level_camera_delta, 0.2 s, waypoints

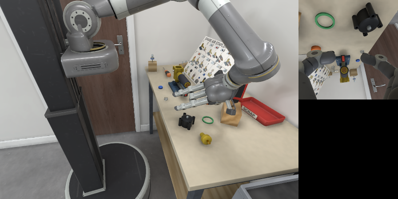R 225 364 530, -21 82 53, -98 -15 -16, 49, tips 0 -37 157, 30 123 159, 0 35 160, -30 123 159. Base. Camera 1295, -1 54 84, 100 1 0

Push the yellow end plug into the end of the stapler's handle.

R501509461482496497500t500500500i500503498m500500500r500503497
